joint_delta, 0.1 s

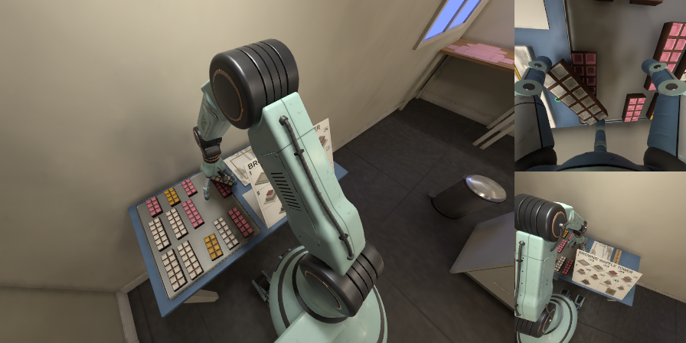R joints -4 31 104 11 41 -66, 460 70 69, -7 13 -99, 46 88 8, 142, tips 0 -82 146, 63 36 147, -70 41 146. Torso joints 279. Base. Camera 32 166 700, 48 -36 -80, -60 -80 0

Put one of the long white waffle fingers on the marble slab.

R552521453462546331497t500501501i500501500m501498501 B500500500
